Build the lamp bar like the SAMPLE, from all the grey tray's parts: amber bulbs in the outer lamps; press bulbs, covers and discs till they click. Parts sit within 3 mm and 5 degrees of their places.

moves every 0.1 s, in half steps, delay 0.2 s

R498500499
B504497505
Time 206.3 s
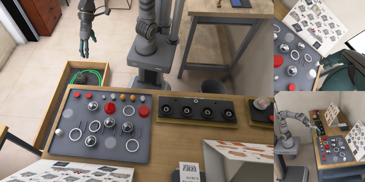C557 R448639397500600500471500404081t513490603i518589604m503590605e510609473

B515491517
B530482532
B543476545
B548473550
B545474548
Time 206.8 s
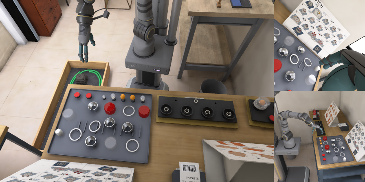C557 R447639388500600500477500403081t513490603i518589604m503590605e506609469

B536479539
B521487524
hold
hold
hold
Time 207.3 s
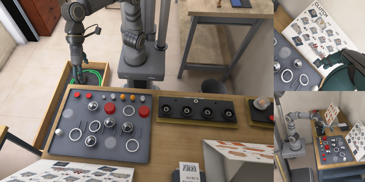C557 R445640364500600500490500401081t513490603i518589604m503590605e493609452

hold
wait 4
Ri501500500
Rm501500500
Ri502500500m502500500
hold
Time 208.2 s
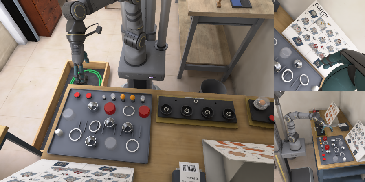C557 R446639366500600500490500401081t513490603i519589604m504590605e493609452

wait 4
R517500482t500505501i500492501m500494500
R540500461t500511501i500487501m500489500
R568500434t500508501i500494501m500488500
R590500416t500505500i500496500m500495500
R602500402t500505500i500497500m500496500
R609500396t500503501i500498500m500499500
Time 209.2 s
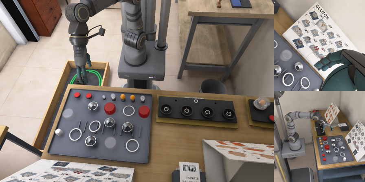C557 R450640362500600500490500401069t513498605i520579606m505580605e493609451

R610500395t500502500m500498500
R609504396t500502500
R605522401t500506500i500497500m500497500
R596546410t500500499i500499500m500499500
R570582433t500501500m500498500
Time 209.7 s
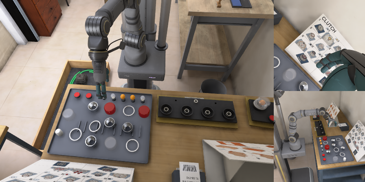C557 R470640343500600500489500401062t513502605i520577606m505576605e491610442

R543614460t500498500m500501500
R519638482
R507648494m500501500
R501650498
R498652499
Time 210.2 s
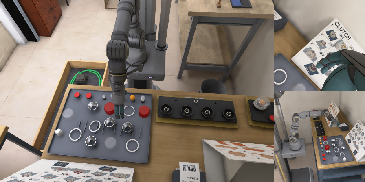C557 R484655330500600500490500401060t513504605i520576606m505575605e491612434

R497650501
R499646502
R499626502
R499600502
R499564502
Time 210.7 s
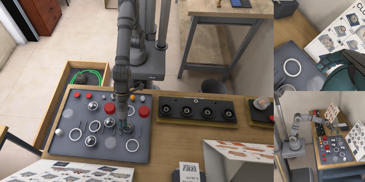C557 R484684330500600500490500401060t513503605i520576606m505576605e490613431

hold
hold
hold
R498500499
R498500499
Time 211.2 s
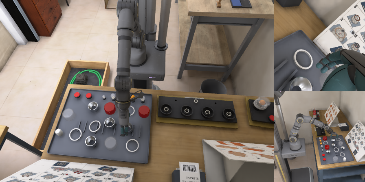C557 R484697330500600500490500401060t513503605i520576606m505576605e489615427

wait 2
R500520504
R500540509t500501500i500499500m500497500
R501556512t500504500i500497500m500495500
R498554508m500495500
R500540504i500497500m500495500
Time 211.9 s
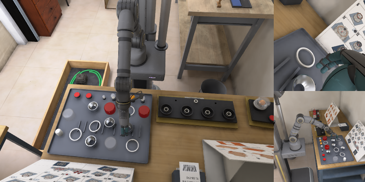C557 R484700331500600500490500401059t513504605i520576606m505574605e489615426

Rt500503500i500497500m500495500
Rt500503500i500497500m500495500
Rt500504500i500497500m500495500
Ri500496500m500495500
Rt500499500i500496500m501500500
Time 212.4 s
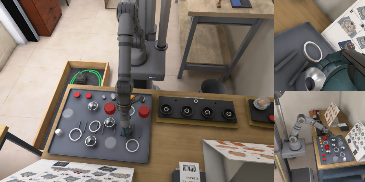C557 R484706332500600500490500401048t513508605i520571606m505567605e489616423

Ri500496500
Ri500495500m500501500
R498494499i500495500
R498474499i500499500m500499500
R500446500t500506499i500498499m500497499
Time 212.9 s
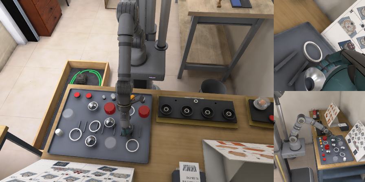C557 R484706332500600500490500401046t513507605i520565606m506566606e489616423

R509410504t500511499i500497499m500495499
R524390511501498498500t501512499i500495499m500495499
R554396525501496498500i499494499
R586420542501492498500t501512499i499492499m500494499
R614452553500490500500
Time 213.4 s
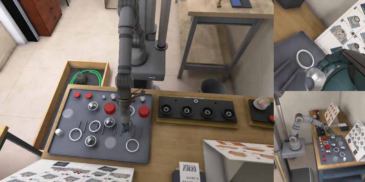C557 R486694332500600500490500401043t513510604i520565605m506564605e490614429

R629476559500490500500
R634492562502490501500
R636498563502490501500
R636500563502490501500
R631502560500490500500
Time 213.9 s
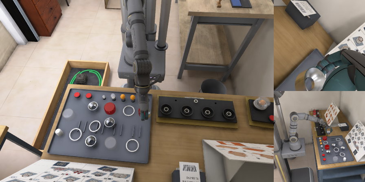C557 R508686343500600500496500400042t513509604i520564605m506563605e495610440

R611506551500492500500
R587510540501494498500
R554508525501496498500
R529506513
hold
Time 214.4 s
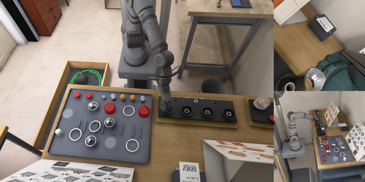C557 R530686353500600500501500400042t513509604i520564605m506563605e498610445

hold
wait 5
R496498498
hold
hold
hold
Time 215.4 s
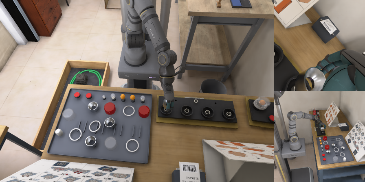C557 R533687354500600500502500400042t513509604i520564605m506563605e498610445

hold
R496516498
R495534497
R495548497
R495548497
R496542498
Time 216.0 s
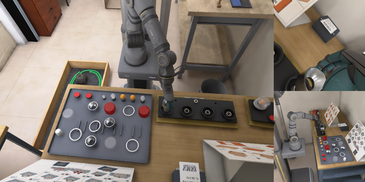C557 R532689354500600500502500400042t513509604i520564605m506563605e498610445

R496536498t502512499
R498532499
R498528499
R500520500
hold
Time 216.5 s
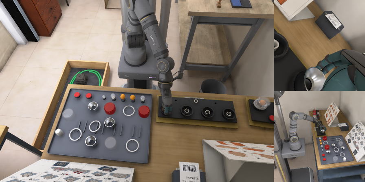C557 R532697354500600500502500400042t513509604i520564605m506563605e498610440

hold
hold
hold
Rt501509499i499495499m500496499
Rt500503500i500498500m500499500
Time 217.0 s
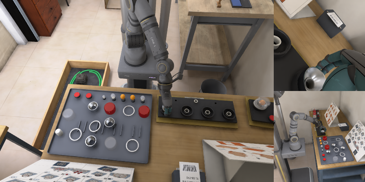C557 R532699354500600500502500400042t514509604i520564605m506563605e499611439

Rt500499500i500501500m500501500
Rt500499500
Rt500499500i500502500m500502500
Rt500498500i500503500m500503501
Rt500496500i500508500m500508501
Ri500508500m500511501
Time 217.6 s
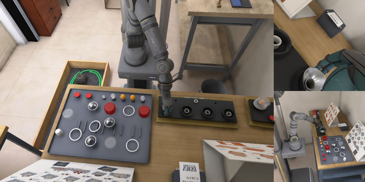C557 R532699354500600500502500400046t513507604i520566605m505564604e499611439

Rt500499500i500505500m500512501
Rt499502500i500501500
Rm500501500
Rm500497500
Rt500501500
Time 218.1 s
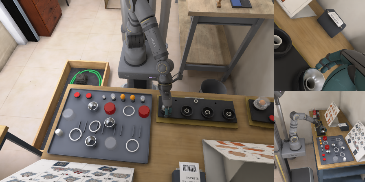C557 R532699354500600500502500400058t513505604i520573605m505576605e499611439

hold
hold
R493476497
R480452495t500498500i500502500m500503500
R444442487500504500500
R405450481500508500500i500502500
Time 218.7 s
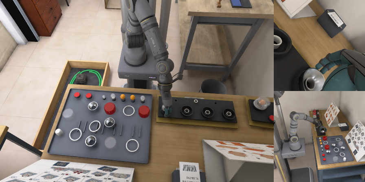C557 R532699354500600500502500400055t513505604i520573605m505573605e499611439

R374470473500512500500
R358484468500512500500t500499500
R350494466500512500500
R348496467500512500500
R346498466500514500500
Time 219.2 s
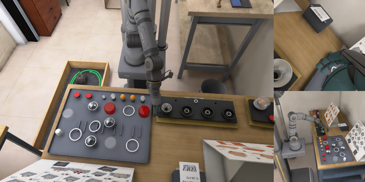C557 R516691350500600500497500400059t513504604i520575605m505576605e496610445

R348498467499514502500
R348500467499514502500
R348504467499512502500
R353518470499512502500
R366536471500512500500
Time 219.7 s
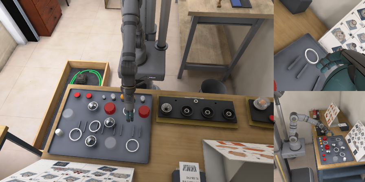C557 R487690344501600500489500401060t512503604i520575605m505576605e493610441

R399552480
R435560488500506500500
R469548495
R488528497
hold
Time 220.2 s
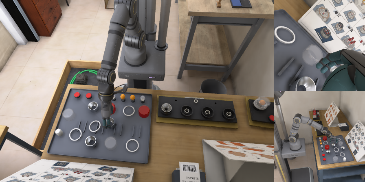C557 R464697339501600500482501402060t512503604i520575605m505576605e486613431

hold
hold
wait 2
R499510502
R499518502t500503500i500498500m500497500
R499528502t500505500i500495500m500495500
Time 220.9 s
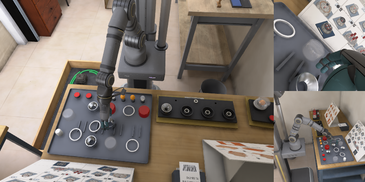C557 R462700339500600500481500402060t512503604i520575605m505576605e485614429

R500532500t500505500m500495500
R500524500t500505500i500495500m500495500
R500514500t500505500i500495500m500495500
Ri500495500m500495500
Rt500504500i500495500m500495500
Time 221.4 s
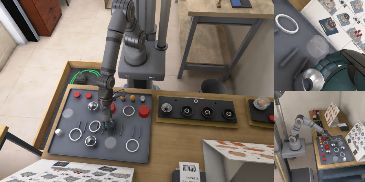C557 R462705339500600500481500402048t513509604i520569605m505570605e484615427

Rt500501500i500499500m500499500
Rt500505500i500499500m500499500
Rt501510499i499497499m500497499
Rt501512499i499495500m500495499
R498496499
R498476499t501512499i500493500m500494499
R500448500i500493499
R509414500
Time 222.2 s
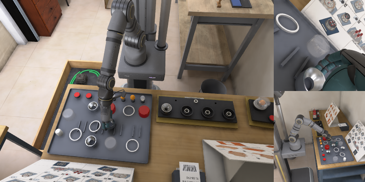C557 R462706339500600500481500402043t513512605i520567606m505566605e484615427

R521392503499498502500
R552396506500494500500
R587416512500490500500
R616448516500486500500
R635474518500484500500
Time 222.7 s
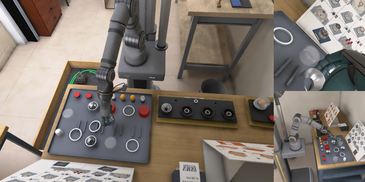C557 R465691339500600500482500402042t513511605i521566605m505566605e488612434

R641488519500482500500
R644496518500482500500
R644498518500482500500
R646500519500482500500
R646500519501482498500
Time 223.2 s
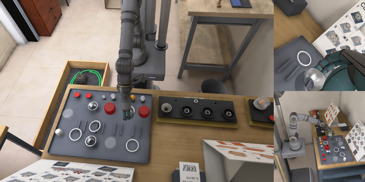C557 R489684342500600500492500400042t513511605i521566605m505566605e493610442

R645500520501482498500
R643500520501482498500
R643500520500482500500
R644500518500482500500
R646500519500482500500
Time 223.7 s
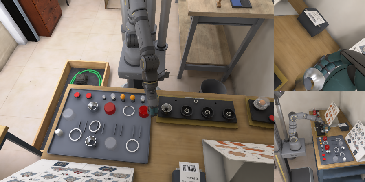C557 R517684346500600500504500400042t513511605i521566605m505566605e496610443

R644500518500482500500
R637502519501484498500
R616506516501486498500
R591510513501490498500
R557508506
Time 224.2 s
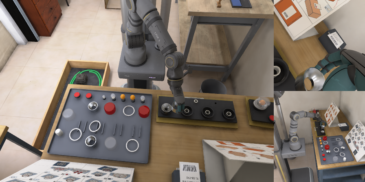C557 R545685350499600500516500401042t513511605i521566605m505566605e500611438

R530504503500496500500
hold
R500500500
hold
hold
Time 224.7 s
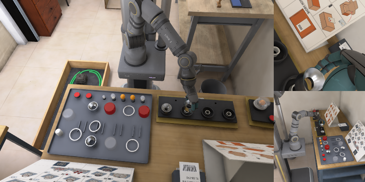C557 R557686351499600500520500402042t513511605i521566605m505566605e503613434

hold
R497516501
R497534501
R497548501
R497550501
R497542501
R497536501
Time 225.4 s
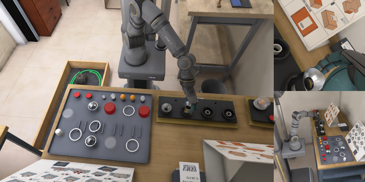C557 R557690351500600500520500402042t513511605i521566605m505566605e503613433

R498532499
R498530499e500506485
R498522499
hold
R498504499
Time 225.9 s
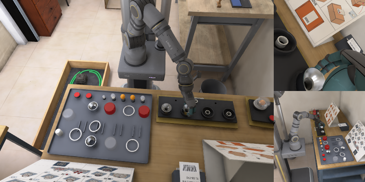C557 R557697352499600500521500402042t513511605i521566605m505566605e505614430

hold
hold
Rt501506500i499497500m500497500
Rt500501500i500500501m500500501
Rt500499500i500501500m500501500
Rt500499500i500502500m500502500
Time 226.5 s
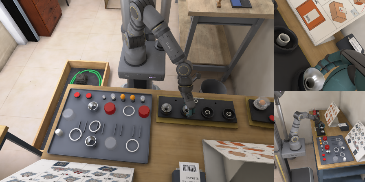C557 R557699351500600500521500402043t513511605i520567606m505566605e504614429

Rt500498500i500502500m500503500
Rt500498500i500503500m500504500
Rt500496500i500504500m500507500
Rt500498500m500508500
Rm500505500
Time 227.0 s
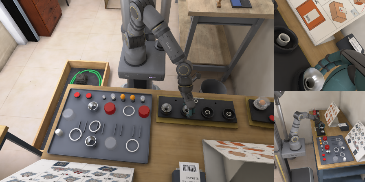C557 R557699352499600500521500402049t513508605i520570606m505568605e504614429

Rm500501500
Rm500499500
Rm500498500
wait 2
R492474498
R478454499t500497500i500503500m500503500
R441444499
R402452499
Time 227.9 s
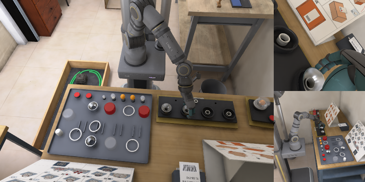C557 R557699351500600500521500402054t513506605i520572606m505573605e504614429

R370470500500502500500
R353484498
R346494499
R344498499500502500500
R343498500
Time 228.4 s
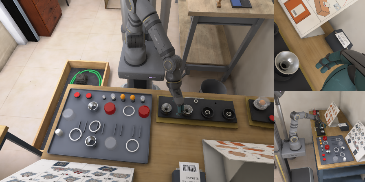C557 R540691351500600500520500402060t513503605i520575606m505575605e498611439

R343498500500502500500
R344498503500502500500
R346500504
R347500507
R346500508
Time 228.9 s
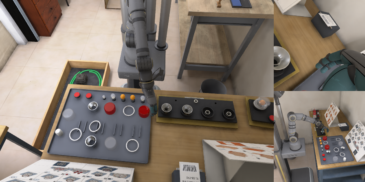C557 R511690352500600500519500402060t513503605i520575606m505575605e496609447

R346500513500502500500
R345500517
R345500521
R346500524
R349500527499502502500
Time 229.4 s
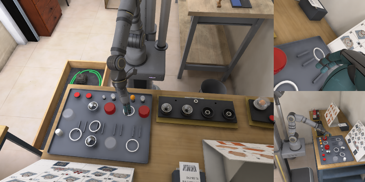C557 R481690353501600500518500402060t513503605i520575606m505575605e493610446

R350502530
R356516530
R368534529
R401554523
R436562515
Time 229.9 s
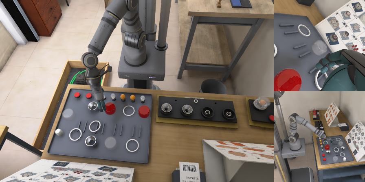C557 R453691359500600500516500401060t513503605i520575606m505575605e487611441

R468548507
R488530501
hold
hold
R500500500
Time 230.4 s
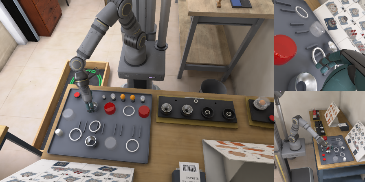C557 R439700362500600500516500401060t513503605i520575606m505575605e480614434

hold
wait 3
R503500499
hold
hold
hold
